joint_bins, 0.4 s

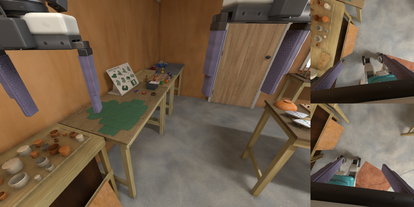R joints 156 33 -124 86 -39 103 -137, 389 -207 1277, 0 0 -100, 0 -100 0, 128. L joints 148 31 -118 89 -43 98 -131, 406 169 1239, 0 0 -100, 0 -100 0, 128. Torso joints 385. Base. Head -5 30. Camera 160 -9 1379, 87 -7 -49, -9 -100 0

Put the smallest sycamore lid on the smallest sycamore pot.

129 128 128 129 128 128 128 255 129 128 128 129 128 128 128 255 128 224 133 148 128 128
